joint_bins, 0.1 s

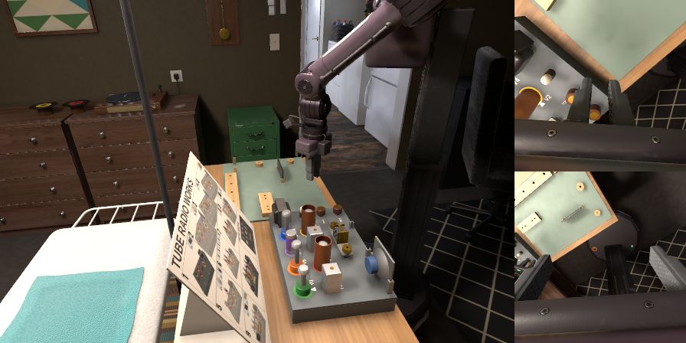R joints 148 -12 -117 70 -79 66 163, 436 88 574, 0 0 -100, 0 -100 0, 110. L joints 59 105 -101 126 -51 -16 81, 221 421 142, 0 0 -100, -39 -92 0, 18. Torso joints 935. Base. Camera 41 1250 595, 35 -81 -46, -93 -37 -5

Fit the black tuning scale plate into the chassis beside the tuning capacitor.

128 128 128 128 128 128 128 255 129 107 133 125 119 123 128 42 128 128 128 128
